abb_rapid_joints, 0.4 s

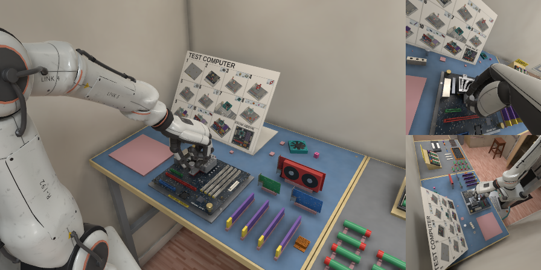R joints -36 -8 135 -60 44 75, 467 192 75, 0 1 -100, 97 -25 -1, 12, tips 21 48 177, 34 79 179, 9 83 178, -14 57 94, -31 56 85. Torso joints 406. Base. Camera 65 -424 667, 49 67 -56, 79 -61 -4
MoveAbsJ [-36.4,-8.3,135.2,-59.6,44.3,74.5], vmax, fine, tool0;
g_MoveTo 12.2;
Set_thumb [21.2,47.6,176.6];
Set_index [34.2,79.4,178.6];
Set_middle [9.1,83.0,177.8];
Set_ring [-14.1,56.9,93.5];
Set_little [-30.5,55.5,84.5];
Set_torso [405.6];
Set_base [0.0,0.0,0.0];

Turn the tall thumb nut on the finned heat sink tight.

MoveAbsJ [-42.4,6.9,118.5,-61.8,81.6,98.3], vmax, fine, tool0;
g_MoveTo 0.0;
Set_thumb [24.4,78.1,165.2];
Set_index [31.2,66.4,172.5];
Set_middle [8.1,65.9,170.9];
Set_ring [-14.0,57.4,86.3];
Set_little [-29.4,56.9,77.7];
